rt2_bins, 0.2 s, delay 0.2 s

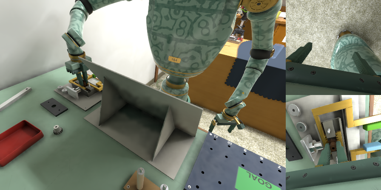R 377 -380 857, 1 0 -100, -99 13 -1, 17. L 79 334 587, 0 0 -100, 51 -86 0, 110. Base. Camera 812 156 1277, -72 -34 -61, -45 89 4

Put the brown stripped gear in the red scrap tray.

0 127 128 142 128 128 128 255 128 128 128 128 128 128 0 128 128 128
